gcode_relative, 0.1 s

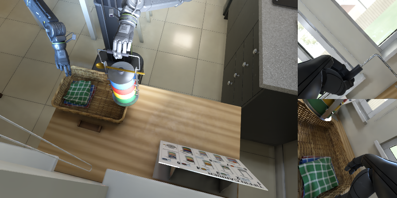R 465 -64 171, 18 -12 -97, 83 55 9, 56, tips 12 5 104, 20 73 105, 5 74 105, -8 34 55, -18 33 50. L 515 253 453, 54 0 -84, -84 0 -54, 0, tips 14 -38 102, 19 -43 104, 5 -36 101, -8 -36 47, -19 -35 43. Base. Camera 945 436 1069, -42 -5 -91, -21 98 4

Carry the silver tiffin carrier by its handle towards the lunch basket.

T1 G91 G1 X0.0 Y0.0 Z0.0 A0.0 B0.0 C0.0 S56.2
T2 G91 G1 X1.7 Y-9.2 Z0.3
